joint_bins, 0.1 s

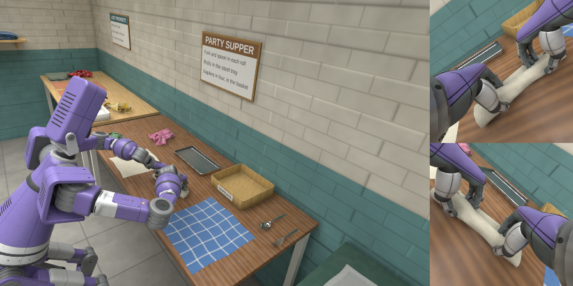R joints 102 36 -79 97 50 -55 44, 599 -46 19, 2 10 -99, 91 41 6, 32, tips 15 22 124, 21 69 126, 4 69 125, -13 68 122. L joints 100 38 -81 108 35 -73 76, 573 68 19, 6 -9 -99, -100 1 -6, 29, tips 15 -23 125, 21 -67 126, 4 -67 125, -13 -67 122. Torso joints 340. Base. Camera -7 -1060 937, 57 68 -46, 79 -61 7

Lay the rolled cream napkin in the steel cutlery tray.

128 128 128 128 128 128 128 63 128 129 128 128 127 128 128 127 128 128 126 128 128 128 128 128 128 128 128 47 128 127 128 128 129 128 128 129 128 128 129 128 128 128 128 128
